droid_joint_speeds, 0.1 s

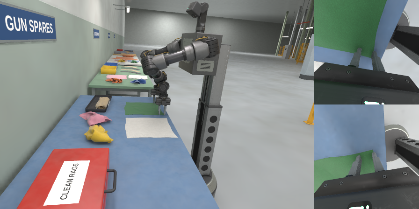R joints 68 33 -124 124 -59 -40 85, 284 -239 814, 0 0 -100, -100 0 0, 32. L joints 72 -6 -125 109 -64 -27 114, 280 27 815, 0 0 -100, -100 0 0, 31. Torso joints 846. Base. Camera 572 1409 1351, -17 -93 -32, -99 15 7

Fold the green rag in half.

[-0.02, 0.04, 0.01, -0.06, 0.05, 0.01, -0.11, 0.71, -0.02, -0.01, 0.00, -0.07, 0.02, 0.01, -0.06, 0.72, -0.001, 0.000, 0.000, 0.00]
